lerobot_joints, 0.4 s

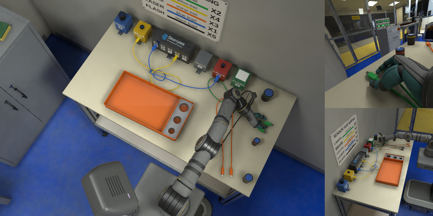R joints 6 82 20 33 98 -95 6, 610 -196 17, 42 -73 -54, -87 -50 0, 14, tips 13 20 104, 13 57 105, 5 36 54. Torso joints 532. Base. Camera -40 -60 1619, 28 20 -94, 50 -87 -3
{"j1.pos": 6.4, "j2.pos": 82.0, "j3.pos": 20.5, "j4.pos": 32.8, "j5.pos": 98.4, "j6.pos": -94.8, "j7.pos": 6.5, "grip.pos": 17, "thumb_x.pos": 13.1, "thumb_y.pos": 20.1, "thumb_z.pos": 103.9, "index_x.pos": 13.1, "index_y.pos": 56.8, "index_z.pos": 105.0, "middle_x.pos": 5.2, "middle_y.pos": 36.4, "middle_z.pos": 53.6, "t1.pos": 532.1, "forward.pos": 0.0, "left.pos": 0.0, "turn_left.pos": 0.0}

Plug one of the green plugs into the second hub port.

{"j1.pos": 6.9, "j2.pos": 79.1, "j3.pos": 20.8, "j4.pos": 38.3, "j5.pos": 98.7, "j6.pos": -94.8, "j7.pos": 9.6, "grip.pos": 22, "thumb_x.pos": 13.2, "thumb_y.pos": 18.3, "thumb_z.pos": 103.9, "index_x.pos": 13.1, "index_y.pos": 60.4, "index_z.pos": 105.0, "middle_x.pos": 5.2, "middle_y.pos": 38.0, "middle_z.pos": 65.4, "t1.pos": 531.6, "forward.pos": 0.0, "left.pos": 0.0, "turn_left.pos": 0.0}
